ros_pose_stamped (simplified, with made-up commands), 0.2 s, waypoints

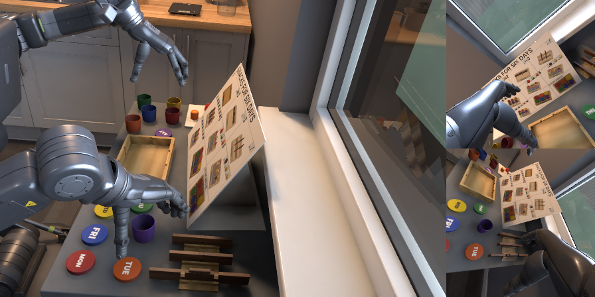R 524 -402 180, 13 -9 -99, 57 82 0, 96, tips 15 -12 123, 21 106 124, 4 106 125, -13 107 122, -28 104 102. L 504 -12 282, 0 0 -100, -100 0 0, 96, tips 15 12 123, 21 -106 124, 4 -106 125, -13 -107 122, -28 -104 102. Base. Camera 597 -821 641, 8 82 -56, 100 -5 8
right_pose: {position: {x: 0.5237, y: -0.4020, z: 0.1803}, orientation: {x: 0.297, y: 0.951, z: -0.025, w: 0.079}}
right_gripper: {position: 0.0960}
right_thumb: {thumb_x: 0.0150, thumb_y: -0.0120, thumb_z: 0.1231}
right_index: {index_x: 0.0211, index_y: 0.1057, index_z: 0.1242}
right_middle: {middle_x: 0.0040, middle_y: 0.1062, middle_z: 0.1253}
right_ring: {ring_x: -0.0125, ring_y: 0.1067, ring_z: 0.1216}
right_little: {little_x: -0.0281, little_y: 0.1044, little_z: 0.1022}
left_pose: {position: {x: 0.5039, y: -0.0119, z: 0.2822}, orientation: {x: 0.707, y: -0.707, z: -0.001, w: 0.000}}
left_gripper: {position: 0.0960}
left_thumb: {thumb_x: 0.0150, thumb_y: 0.0120, thumb_z: 0.1231}
left_index: {index_x: 0.0211, index_y: -0.1056, index_z: 0.1242}
left_middle: {middle_x: 0.0040, middle_y: -0.1062, middle_z: 0.1253}
left_ring: {ring_x: -0.0126, ring_y: -0.1069, ring_z: 0.1215}
left_little: {little_x: -0.0282, little_y: -0.1043, little_z: 0.1022}
base: {forward: 0.0000, left: 0.0000, turn_left: 0.000}

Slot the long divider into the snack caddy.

right_pose: {position: {x: 0.5203, y: -0.3912, z: 0.1795}, orientation: {x: 0.320, y: 0.947, z: -0.009, w: 0.033}}
right_thumb: {thumb_x: 0.0149, thumb_y: -0.0119, thumb_z: 0.1231}
right_index: {index_x: 0.0211, index_y: 0.1056, index_z: 0.1243}
right_middle: {middle_x: 0.0039, middle_y: 0.1062, middle_z: 0.1253}
right_ring: {ring_x: -0.0126, ring_y: 0.1067, ring_z: 0.1216}
left_pose: {position: {x: 0.5040, y: -0.0120, z: 0.2817}, orientation: {x: 0.707, y: -0.707, z: -0.002, w: 0.000}}
base: {forward: -0.0001, left: 0.0001, turn_left: 0.000}
